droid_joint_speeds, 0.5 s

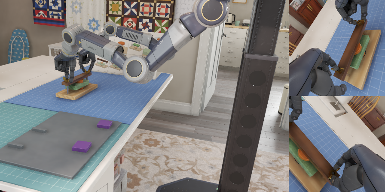R joints 6 49 -31 60 20 -67 6, 662 -81 103, 0 0 -100, 96 28 0, 5, tips 13 32 124, 16 62 125, 6 43 67, -10 41 60, -21 40 54. L joints 11 48 -24 59 38 -70 -32, 648 110 106, 3 -2 -100, -75 66 -4, 23, tips 15 -20 125, 15 -74 125, 7 -43 74, -10 -40 66, -21 -39 59. Torso joints 564. Base. Camera 31 1125 435, 24 -91 -32, -96 -28 6

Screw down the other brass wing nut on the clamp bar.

[-0.29, 0.07, -0.01, -0.12, -0.75, -0.37, 1.44, 0.93, 0.000, -0.005, 0.000, -0.001, 0.006, 0.001, 0.000, 0.000, 0.007, 0.000, 0.000, 0.006, -0.001, 0.000, 0.004, 0.00, 0.00, 0.00, 0.00, 0.00, 0.00, 0.00, 0.68, 0.000, 0.000, 0.000, 0.000, 0.000, 0.000, 0.000, 0.000, 0.000, 0.000, 0.000, 0.000, 0.000, 0.000, 0.000, 0.001, 0.000, 0.000, 0.000]
